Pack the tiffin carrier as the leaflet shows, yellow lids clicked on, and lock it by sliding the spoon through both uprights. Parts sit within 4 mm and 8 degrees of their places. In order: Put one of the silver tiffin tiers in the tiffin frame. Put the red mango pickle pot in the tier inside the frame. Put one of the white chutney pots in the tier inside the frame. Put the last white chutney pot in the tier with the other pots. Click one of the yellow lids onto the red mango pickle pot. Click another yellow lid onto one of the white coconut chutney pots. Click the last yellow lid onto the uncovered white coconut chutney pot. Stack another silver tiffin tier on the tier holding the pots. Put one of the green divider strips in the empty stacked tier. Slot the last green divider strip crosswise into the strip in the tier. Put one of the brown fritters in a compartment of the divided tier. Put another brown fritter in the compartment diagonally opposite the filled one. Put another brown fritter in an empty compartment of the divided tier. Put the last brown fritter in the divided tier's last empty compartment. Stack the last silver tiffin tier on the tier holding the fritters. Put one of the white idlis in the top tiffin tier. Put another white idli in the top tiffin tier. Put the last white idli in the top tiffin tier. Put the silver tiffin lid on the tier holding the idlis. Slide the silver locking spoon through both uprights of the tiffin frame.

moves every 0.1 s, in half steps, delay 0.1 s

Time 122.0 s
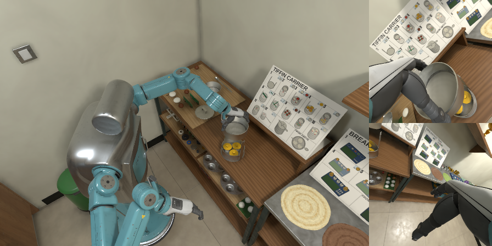C548 R480722335500600500600500495096t515488623i521606624m504606625e422712284 L545736451500600496407499463096t515524617i521383618m504385620e480697505

L501512501
L503522503
L503526503
L501526501501500499500
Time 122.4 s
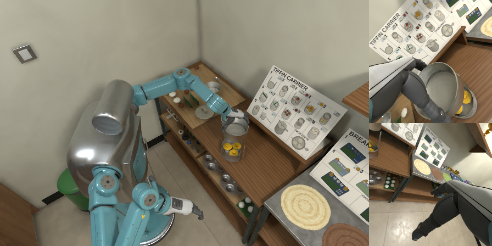C548 R480722335500600500600500495096t515488623i521606624m504606625e422712284 L545740452500600496407499463096t515524617i521383618m504385620e480699505

L500530500
L500538500
L500552500
L500566500
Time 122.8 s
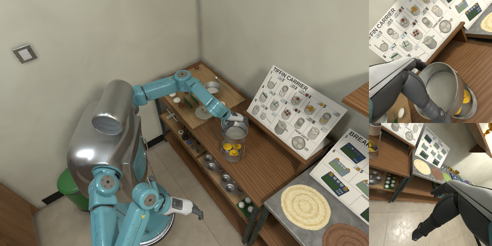C548 R480722335500600500600500495096t515488623i521606624m504606625e422712284 L545747452501600497407500463096t515524617i521383618m504385620e481702505

L500572500e500530500
L501572501e500528497
L500568500e500530497
L500562500
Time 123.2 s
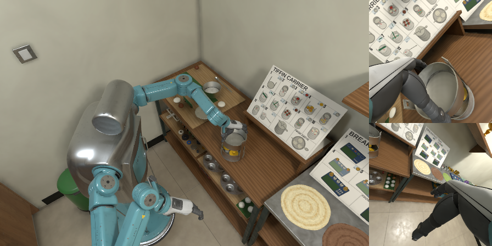C548 R480722335500600500600500495096t515488623i521606624m504606625e422712284 L545763452501600497407500463096t515524617i521383618m504385620e480709505

L500544500
L500528500i499516505m501514503
L500518500
L500516500
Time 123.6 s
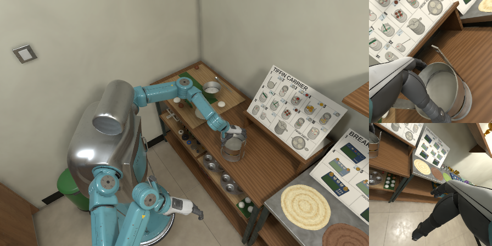C548 R480722335500600500600500495096t515488623i521606624m504606625e422712284 L545771452501600497407500463096t515524617i521383618m504385620e480714504

L500510500
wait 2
Lt499482507i499511505m500511503
Lt500495502i500504502m500504501
Lt499500500i500500499m500499500
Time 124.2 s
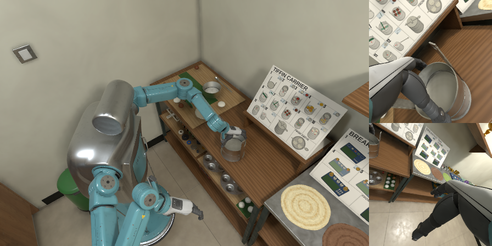C548 R480722335500600500600500495096t515488623i521606624m504606625e422712284 L545773452501600497407500463096t515524617i522383618m504385620e480715504

Lt499501499i500499499m500499499
Lt499502498i500499498m500499498
Lt502503498i500498499m500498498
Lt498505496i500495496m500493494
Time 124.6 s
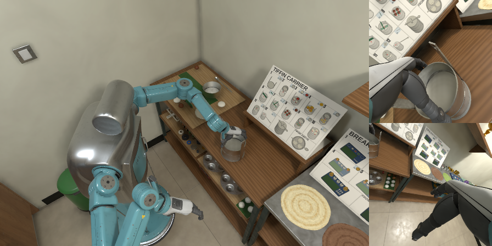C548 R480722335500600500600500495096t515488623i521606624m504606625e422712284 L545773452501600497407499463096t515526616i522381616m504382619e480715504

L500500500500500500500t498508492i500493494m500491492
Lt499504496i499495496m500493495
Lt501501498m500497498
hold
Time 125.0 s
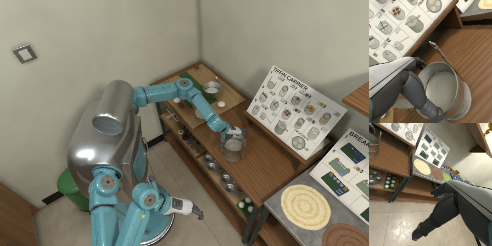C548 R480722335500600500600500495096t515488623i521606624m504606625e422712284 L545773452501600497407499463096t514534609i522374610m504374612e480715504

L500494500
L500486500
L500470500
L500454500
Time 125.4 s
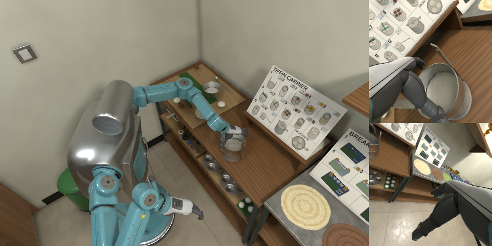C548 R480722335500600500600500495096t515488623i521606624m504606625e422712284 L545771452501600497407499463096t515533609i521374610m504373612e480715504

L500436500e501464504
L501422499e501456501
L500418500
L500422500
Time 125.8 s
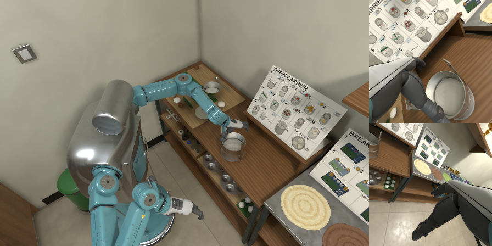C548 R480722335500600500600500495096t515488623i521606624m504606625e422712284 L546757452501600497407500463096t515533609i521374610m504373612e480708505

L500438500
L500458500
L500478500
hold
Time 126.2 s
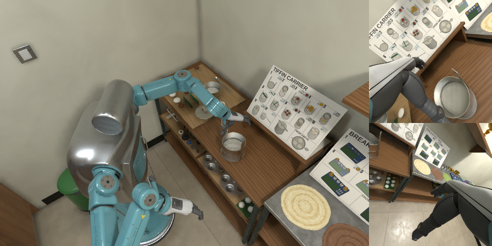C548 R480722335500600500600500495096t515488623i521606624m504606625e422712284 L545745452501600497407499463096t515533609i521374610m504373612e480702505

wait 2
Lt500500501i500501501
Lt500496504i501505505m501503502
Lt503490508i502511509m501509507
Lt498483511i503516511m502516511
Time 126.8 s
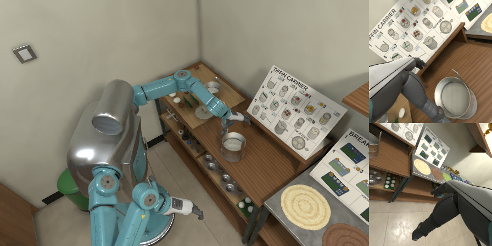C548 R480722335500600500600500495096t515488623i521606624m504606625e422712284 L545745452501600497407499463096t515531612i521376613m505375613e481702505

Lt499484510i502515509m502516511
Lt502489505i501510505m501512506
Lt501495502m500506503
Li500502501m500502501
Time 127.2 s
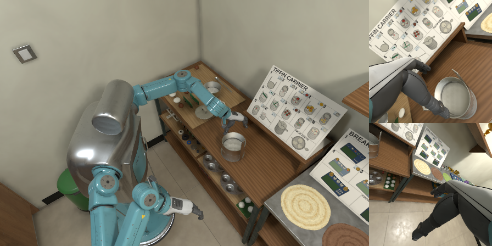C548 R480722335500600500600500495096t515488623i521606624m504606625e422712284 L545745452501600497407499463096t516513622i524393624m506393625e481702505

hold
hold
L493488517t500491501i500504501m500504500
L482478537500498500500t500486501i500509501m500510500
L469484565t500484501i500512501m500512500e471490561
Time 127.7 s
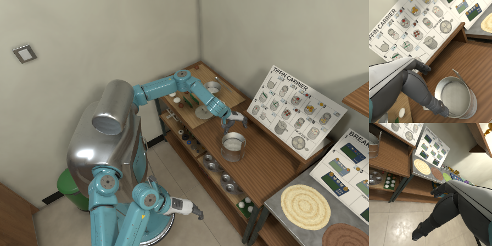C548 R480722335500600500600500495096t515488623i521606624m504606625e422712284 L545744453501600497407499463096t515510623i524395625m506395625e480701506

L459502587500496500500t500487500i500512500m500512500e459498577
L455516596501496501500t500487500i500511500m500512500e447506585
L453524598501496501500t500486500i500511500m500512500
L453526598501496501500t500486500i500511500m500512500
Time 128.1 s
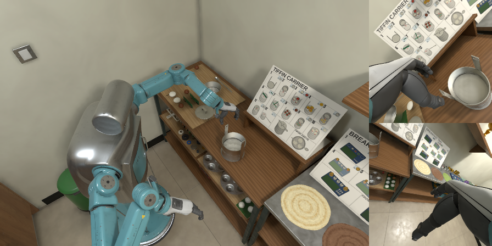C548 R480722335500600500600500495096t515488623i521606624m504606625e422712284 L537743470501600497408500460066t516491624i524411626m506410625e471701521

L453528598501496501500t500489500i500511500m500512500
L453530598501496501500t500491500i500512500m500512500
L455532596501496501500t500492500i500512500m500512500
L455534596501494501500t500492500i500513500m500512500
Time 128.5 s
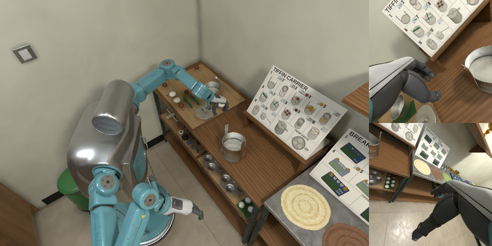C548 R480722335500600500600500495096t515488623i521606624m504606625e422712284 L527749491501600498409500458036t515476624i524425626m506426625e456704537

L455534596t500495499i500504499m500503499
L455534596500496500500t500501500i500502500m500502500
L455534596501494501500t500501500i500502500m500501500
L455536596501494501500t501490497i499507498m500507498
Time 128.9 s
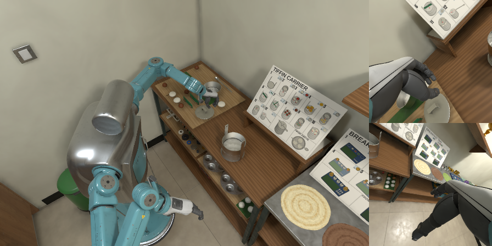C548 R480722335500600500600500495096t515488623i521606624m504606625e422712284 L517757511501600499411500455020t515470624i524435625m506434625e438706548

L456536595501496501500t500499500i500502500m500502500
L455536596500496500500t500498500i500502500m500501500
L455536596500496500500t500491497i499505499m500505498
L455538596503496500500t500501500i500501500m500501500e434494507
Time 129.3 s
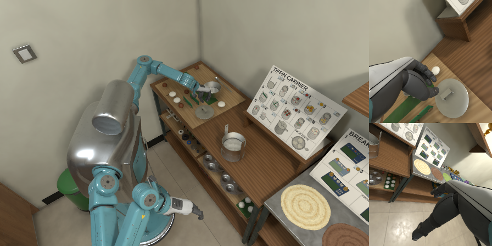C548 R480722335500600500600500495096t515488623i521606624m504606625e422712284 L508764532500600499412500452014t516467624i524439625m506438625e420705552

L455538594503496500500t500493498i500503499m500504499e442496504
L456536592500496500500t499506502i501496501m500497501e449496500
L458532588500496500500m500497501e456494499
L466528570
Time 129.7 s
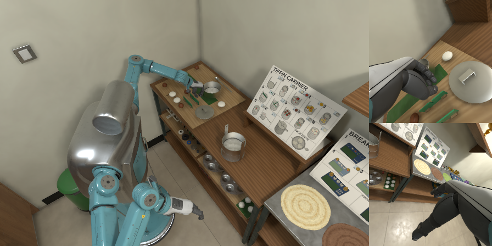C548 R480722335500600500600500495096t515488623i521606624m504606625e422712284 L498772552500600500414500449006t516462622i523442624m506441624e407704553

L479520548500498500500
L487510525
hold
hold
